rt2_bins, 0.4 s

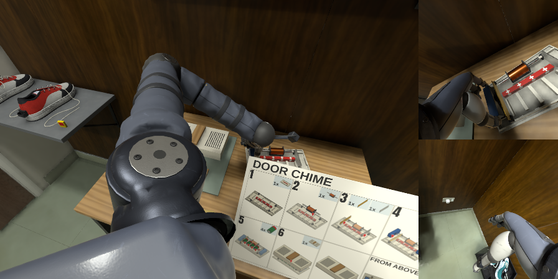R 631 -227 1202, 0 0 -100, 100 0 0, 96, tips 15 -12 123, 21 106 124, 4 106 125, -13 107 122, -28 104 102. L 424 493 822, 1 -2 -100, -40 -92 1, 56, tips 15 2 124, 15 -95 127, 7 -45 63, -10 -43 56, -22 -42 51. Head 69 45. Camera 80 76 1411, 25 66 -71, 93 -36 0

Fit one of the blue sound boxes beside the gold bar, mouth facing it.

0 128 128 128 128 128 128 0 128 128 128 128 128 128 128 128 128 128 128 128 128 128 128 128 128 157 128 128 128 107 128 128 128 128 128 128 128 128 128 128 128 128 128 128 128 128 128
